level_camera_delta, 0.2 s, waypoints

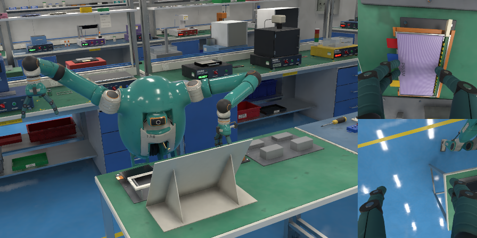R -680 501 1623, 1 100 -1, 96 0 27, 126, tips 0 -75 146, 12 74 147, -12 74 147. L 192 770 1705, 0 100 1, 43 1 -90, 72, tips 0 45 146, 12 -43 147, -12 -43 147. Base. Camera 824, -2 33 94, 100 5 0

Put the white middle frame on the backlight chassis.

R500500500502500501500i500500500m500500500 L500494500501500500500t500500500i500500500m500500500 B500500500
